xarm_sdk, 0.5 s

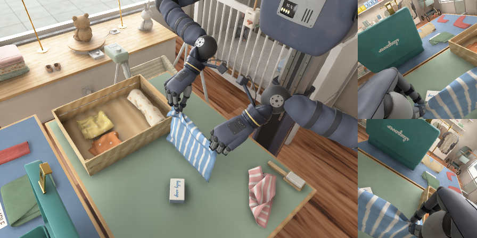R 470 -121 1017, 13 10 -99, 99 -7 13, 0, tips 15 37 125, 18 50 125, 7 45 63, -10 43 56, -22 42 51. L 486 63 1016, 9 -23 -97, -98 14 -12, 0, tips 13 -35 125, 17 -48 124, 7 -45 63, -10 -43 56, -22 -42 51. Base. Camera 872 328 1604, -46 -51 -72, -76 65 3
right.set_servo_cartesian([469.7, -120.9, 1017.1, 172.7, -6.0, 86.6])
right.set_gripper_position(0)
right.move_thumb(15.3, 36.6, 124.5)
right.move_index(17.6, 50.0, 125.2)
right.move_middle(6.5, 44.9, 62.7)
right.move_ring(-10.2, 43.0, 56.1)
right.move_little(-21.9, 41.6, 51.0)
left.set_servo_cartesian([486.3, 62.9, 1016.2, -172.7, -12.3, -99.4])
left.set_gripper_position(0)
left.move_thumb(12.5, -35.2, 124.7)
left.move_index(17.4, -47.6, 124.4)
left.move_middle(6.5, -44.9, 62.8)
left.move_ring(-9.7, -42.7, 55.8)
left.move_little(-21.7, -41.5, 50.8)
base.move(0.0, 0.0, 0.0)

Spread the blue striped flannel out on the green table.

right.set_servo_cartesian([439.8, -114.9, 989.5, 175.4, -6.6, 86.3])
right.move_thumb(16.1, 53.4, 118.9)
right.move_index(20.0, 32.4, 117.3)
right.move_middle(6.6, 44.8, 62.6)
right.move_ring(-10.6, 42.6, 55.6)
right.move_little(-21.3, 41.1, 51.6)
left.set_servo_cartesian([456.3, 68.6, 988.6, -175.7, -12.3, -98.8])
left.set_gripper_position(4)
left.move_thumb(16.7, -53.9, 118.4)
left.move_index(20.2, -32.1, 117.6)
left.move_middle(6.6, -44.6, 62.9)
left.move_ring(-9.8, -43.0, 55.5)
left.move_little(-21.3, -41.5, 50.8)
base.move(-0.1, 0.0, 0.0)
